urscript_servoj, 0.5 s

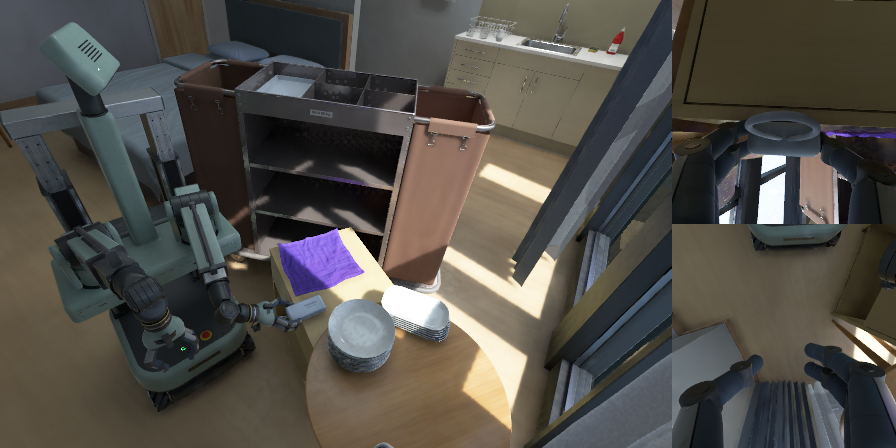R joints -9 111 104 0 -105 -81, 561 -91 749, 10 2 -99, 0 100 1, 45, tips 0 -32 145, 12 30 147, -12 30 147. L joints -12 73 18 -65 -78 13, 526 291 570, 27 85 -45, -95 30 0, 59, tips 0 39 145, 12 -38 146, -12 -37 146. Torso joints 298. Camera 1126 -104 1594, -56 52 -64, 65 76 6
servoj([-0.1529, 1.9308, 0.104, -0.0008, -1.8251, -1.4204]) # right
rq_move(165) # right
set_thumb([0.000, -0.032, 0.145]) # right
set_index([0.012, 0.030, 0.147]) # right
set_middle([-0.012, 0.030, 0.147]) # right
servoj([-0.2078, 1.2788, 0.018, -1.1385, -1.3539, 0.2229]) # left
rq_move(135) # left
set_thumb([0.000, 0.039, 0.145]) # left
set_index([0.012, -0.038, 0.146]) # left
set_middle([-0.012, -0.037, 0.146]) # left
set_torso([0.298])

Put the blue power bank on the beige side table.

set_thumb([0.000, -0.032, 0.146]) # right
set_index([0.012, 0.031, 0.147]) # right
servoj([-0.1960, 1.2950, 0.016, -1.0950, -1.3404, 0.1963]) # left
rq_move(165) # left
set_thumb([0.000, 0.006, 0.135]) # left
set_index([0.012, -0.011, 0.140]) # left
set_middle([-0.012, -0.011, 0.139]) # left
